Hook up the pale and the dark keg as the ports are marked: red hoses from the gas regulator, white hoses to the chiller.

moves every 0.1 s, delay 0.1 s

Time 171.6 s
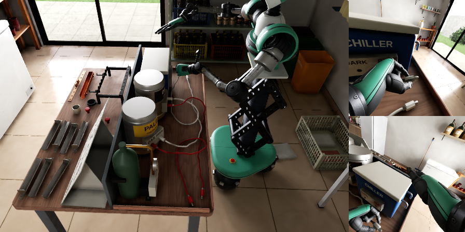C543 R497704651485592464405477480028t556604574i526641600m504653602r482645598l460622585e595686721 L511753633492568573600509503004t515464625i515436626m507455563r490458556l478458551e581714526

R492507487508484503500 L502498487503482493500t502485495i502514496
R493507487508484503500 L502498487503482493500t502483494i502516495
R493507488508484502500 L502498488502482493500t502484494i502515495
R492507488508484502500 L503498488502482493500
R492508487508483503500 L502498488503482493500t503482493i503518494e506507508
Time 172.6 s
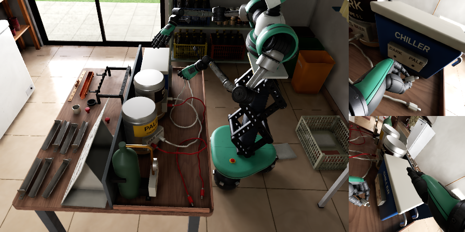C543 R489713638494599486437486424028t556604574i526641600m504653602r482645598l460622585e578687704 L512752620464568563575481563003t514464624i516436626m507455563r489457556l478458551e592726533

R491513485505491502500 L502498488502482493500t503485495m500500499e501504513
R493517487502495501500 L502498488502482493500t503489496i502511497e499503514
R495521491 L501498488502482493500t502489497i501510498e499503515
R497523495 L502498489503482492500e500503516
R498521498 L502498489503482492500t502489497i501510497e499502516
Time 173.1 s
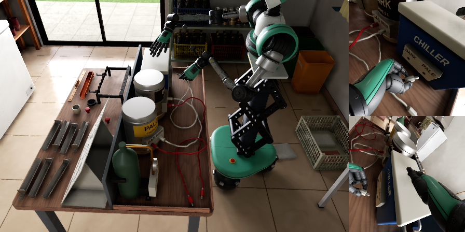C543 R485722632495599491446490416028t555604574i526641600m504653602r482645598l460622585e572687695 L512752613454571553548470582004t515464624i515435626m507455562r489457556l478458551e593728539

R499519499 L502498488502482493500e498501516
R500518499 L501498488502481493500e498501516
R501521500m500499501 L501498488503481493500
R500521499i500497503m500497504 L499499488503482492500
Ri501499501m500495506 L499500487502482492500
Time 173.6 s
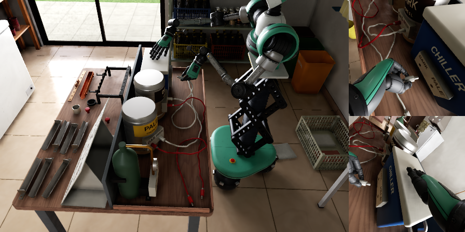C543 R485728632491599487446484417033t556604574i526645595m505658596r482647595l460622585e574691695 L514750607448575540514462591004t514464625i515435626m507455562r489457556l478458551e593729548

R500516499i501496504r500497504 L498500487502483493500
Ri501496504m499493508r500496504 L498499489502484494500
Ri501495504 L496499491502487494500
Ri501495504r500496505 L492500495501492496500
R500514499i501495504m500493508 L489501497
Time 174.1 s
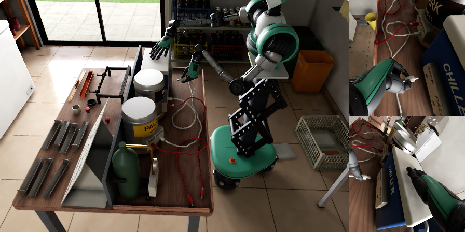C543 R485729632489598485447482417032t556604574i526645595m504657597r482647595l460622585e574693696 L513750601447580528485459590004t514464625i515435626m507455562r489457556l478458551e592728555

Ri501495503m500492509r500496505 L491501498500499499500
Ri502498499r500495505 L494500498
Ri502498500m499490511
Ri502499500m499489512r500494507
Ri501499502m499488513r500495506 L498501500
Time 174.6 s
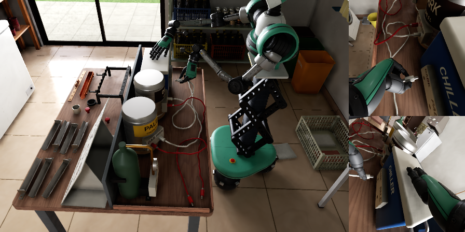C543 R484729631489598486447482417032t555604574i527645592m505657597r482647595l460622585e574693695 L511750600448581527483459590004t514464625i515435626m507455562r489457556l478458551e590727557

Ri501498502m499488514 Lt504489496
Ri501498503r501493508
Ri501498503m499487515 L496502499501502500500
Ri501498504m499487514r501492509 L493502499500503501500e497499494
Ri501497504m499486515 L491503499500504501500
L490503500500504501500
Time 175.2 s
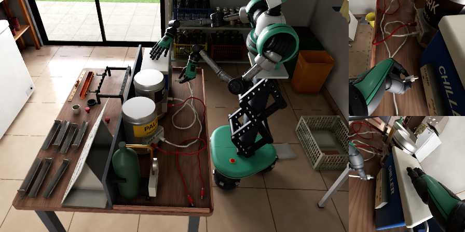C543 R484728631489598486447482417032t555604574i527645594m505657598r482646596l460622585e574693696 L510750601448580529486459590004t515464624i515435626m507455562r489457556l478458551e589727556

Ri501497504m499485515r500492508 L488503499500504500500
Rm499485515 L487501499
Rm499484516 L489501499
Ri500497503 L492501500
Rm499484516r501493507
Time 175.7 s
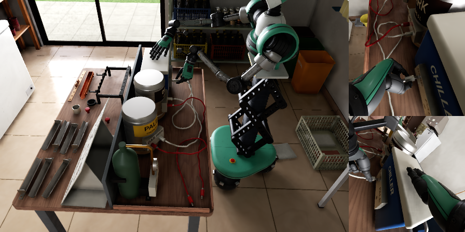C543 R484728631488598485447481417031t555604574i527644596m504655600r482645598l460622585e574693696 L505751601449580531491459591004t516464624i515435625m507455562r489457556l478458551e587725555

Ri500497503m499483516 Lt503488496i502513496
Ri501498503 Lt503486496i502515496m500500501
Rm500483516 Lt504483495i503517495
R501518501i501498503m500483516 Lt504477491i504523492
R503519500i501497503r502494507 L497501499500501501500t506470486i506530487
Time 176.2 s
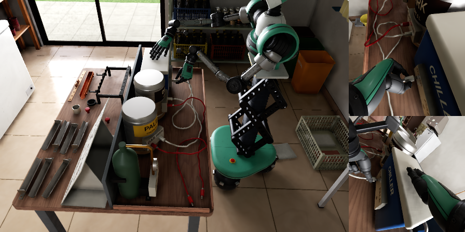C543 R484728631488598485447481417030t555604574i526644597m504655600r482644598l460622585e574693695 L505751601449580531490459591003t515464624i515435626m507455563r489457556l478458551e587725556

R504521500m500482517 L497501499500502502500i506531487
R505522499 L497502499500502502500t506470486
R505522499r502494507 L497502499500501502500i506531486
Ri502496505m502480518r503494506 L497502499500501502500
R504521500i503496505r504493507 L496502499501501502500
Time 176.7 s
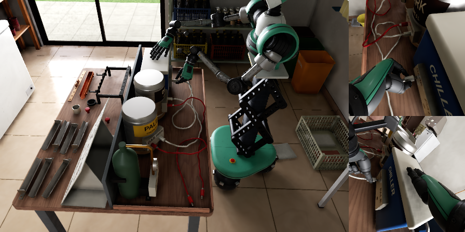C543 R485729631487598484446480418031t555604574i525644596m502655599r481645597l460622585e575694696 L505751601447579532494458591002t515463624i515436625m507455563r489457556l478458551e588726554

Rm503479519 L493501500
L490500501
R503521500i504495505m503478520r505493507 L488499502
Rm504478520 L488500503
Ri504495506m504477520
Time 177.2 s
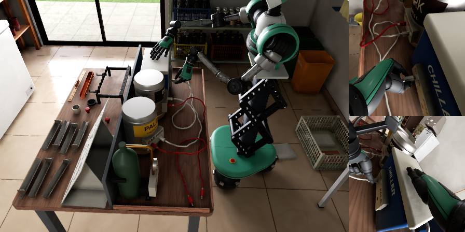C543 R485729631487598484446480419031t555604574i526644596m503655599r481645597l460622585e575694696 L503752601447578533495458591002t514462624i515435625m507455563r489457556l478458551e587726554

Rr505493507 L491500501500501501500
Rm504476521
Ri505496504r506493508
R504522500m505476521
R507522499 L491499501500501499500
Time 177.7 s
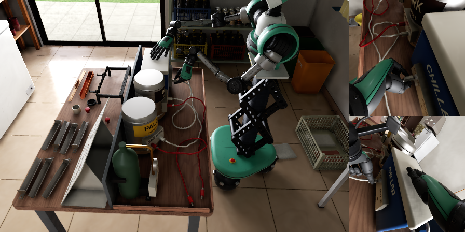C543 R485728631487598484445480419030t555604574i526644596m503655600r482645597l460622585e575694696 L503752601447578533495458591001t513461624i515435626m507455563r489457556l478458551e587725555

R508522498i504495505m505475521 L490498501500501498500
Rr506493507 Lt505472486
Rm505474522 L489499502
Ri505495506m505474522
Rm506473522 L489499502
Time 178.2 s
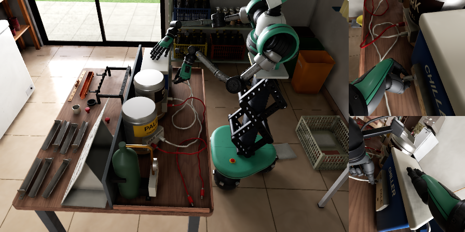C543 R485728630487598484444480420030t555604574i526644596m503655600r482645597l460622585e576694697 L502751601449580533494459591001t511460623i515434626m507455563r489457556l478458551e586725556

R506522499
Ri505494506m506472523
Ri506493507m507472523
hold
Ri506494505m507472523 L490499503
Rm507471523 L492499503501498501500
Ri506495504 L492499503501497500500
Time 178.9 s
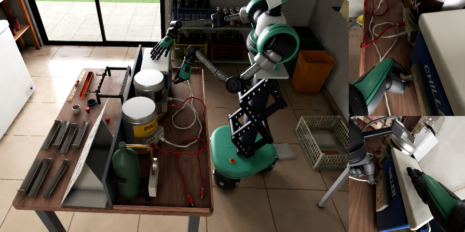C543 R486728630487598484444480420030t555604574i526643597m503654601r483644598l460622585e576694697 L502751601449580533493459591000t511459623i515433626m507455563r489457556l478458551e586724556

Rm508471523 L491498504
Ri506494506 L490498504500500501500
L489499505
Ri505494506m508470523r505494506 L488500505
L487500504
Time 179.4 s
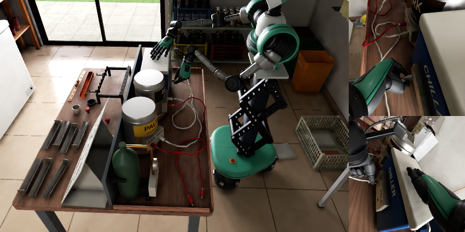C543 R486728630487598484444480420030t555604574i527643597m503654601r483644598l460622585e576694697 L502751602449581531490459591000t510458622i514432626m507455563r489457556l478458551e585724558

Rm509470523r504495506
L488500503
L488499503
Rr504494506
Ri504495506m510470523 L488498504
L488499504
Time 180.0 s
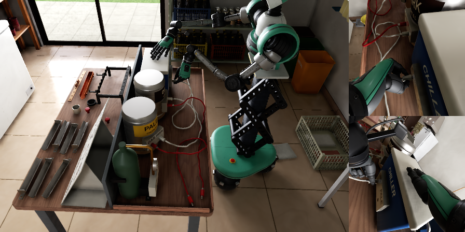C543 R486728630487598484443480420029t555604574i527643597m503654601r483644598l460622585e576694697 L501751602449581531489459591000t509458622i514431626m507455563r489457556l478458551e584723558

Ri504495505r504496504
Ri504496504
hold
Rm511470523
hold
Rr503496504 L491500503
Ri503496504 L496501501
L500501500e503502493
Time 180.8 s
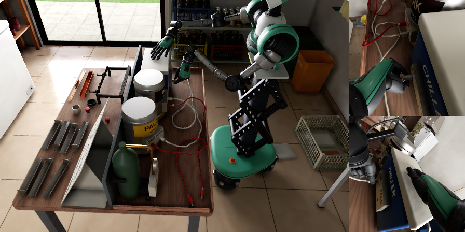C543 R486728630487598484443480420030t555604574i528643597m503654601r483645598l460622585e576694697 L502751602449580531490459591000t510458622i514431626m507455563r489457556l478458551e584723559

L499501500
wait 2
Ri501496504r501496504 Lt504484494i504522494
Lt500497499i500504499
Lt500501500i500499500
Lt500501500i500498500
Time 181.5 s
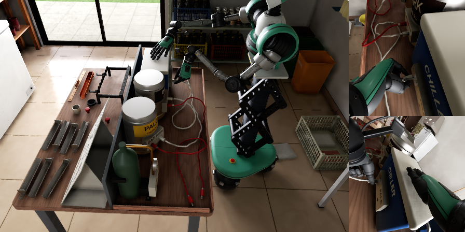C543 R485728630487598484444479420030t555604574i528643597m504654601r483644598l460622585e576694697 L502751602448580531491459591002t511460623i514431626m507455563r489457556l478458551e585724557

Rr501496505 Lt500502500i500499500
Ri501496505 Lt500502500i500498500
Ri500496505r500496504 Lt502512500i500495499m500501503r500501502l500501502
Lt503513501i501496499m500501507r500501504l500501503
Li500499499m500502507r501503505l501502506
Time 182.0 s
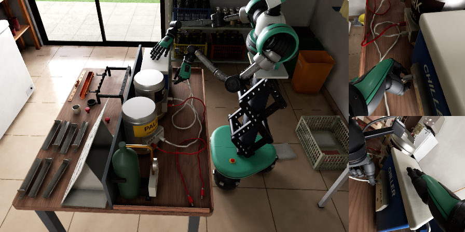C543 R485728630487598483444479420030t555604574i527643597m504654601r483645598l460622585e576694697 L502751602448580531491458591010t512466623i514426626m507456564r490458557l478459552e585724557

Ri500496504 Lt502506501i500503500m500501507r500501506l501501504
Rr500496505 Li500505500m499500505r500500504l500500503
Rm511470523 Lt501502501r500500504l500500502
L500500499500501500500r500500502
L502500498500502501500i500502500r500500502
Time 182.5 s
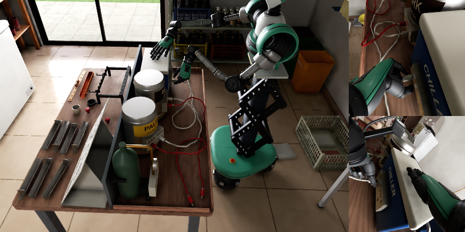C543 R485728630487598483444479420030t555604574i527643597m504654601r482645598l460622585e576694697 L502751602448580532491458591018t514475624i515429625m506457573r490460564l478460557e585724557

L505499498500504502500r500500502l501500501
L506499497500505502500i500502500
Rr501496504 L506499497500505502500r500500501
L507499497501505502500m500500501l500501501
L507498497500506502500
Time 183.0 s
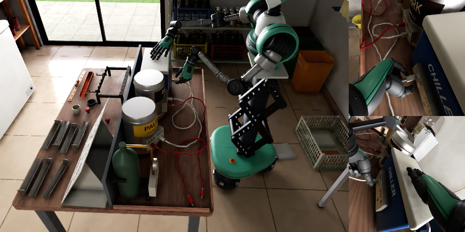C543 R485728630487598483444479420030t555604574i527643597m504654601r482645598l460622585e576694697 L505750601448578536500458591017t515476625i515430625m506457573r490460566l479460559e588726553

L506499497500505502500
L504499498500504502500
hold
Rr500497504
Rm512469523
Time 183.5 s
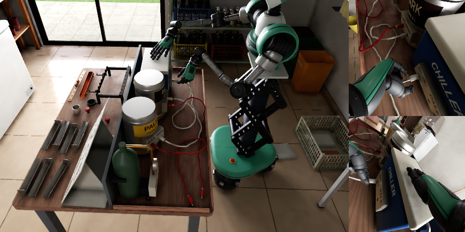C543 R485728630487598483444479420030t555604574i527643597m504654601r483645598l460622585e576694697 L508749600448576539507458590017t515476625i515430625m506457574r490460566l478461559e591728548

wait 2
Rr500496504
L498501499
L497502499
Rr500497503
hold
